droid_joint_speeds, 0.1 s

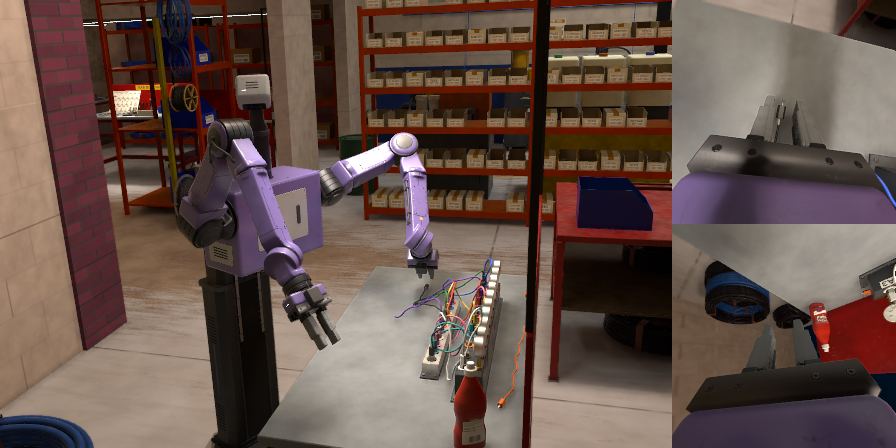R joints 153 -2 -7 120 -22 12 20, 574 -291 187, 68 -6 -73, 9 100 0, 27. L joints 138 59 7 125 -69 -102 22, 312 449 54, -28 57 -77, 89 45 0, 27. Torso joints 677. Base. Camera 1528 -1254 859, -66 70 -29, 73 68 -5

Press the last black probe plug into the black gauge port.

[-0.01, 0.00, 0.00, -0.01, 0.00, 0.00, 0.00, 0.71, -0.43, -0.13, 0.20, -0.12, -0.13, 0.12, 0.02, 0.71, 0.000, 0.000, 0.000, 0.00]
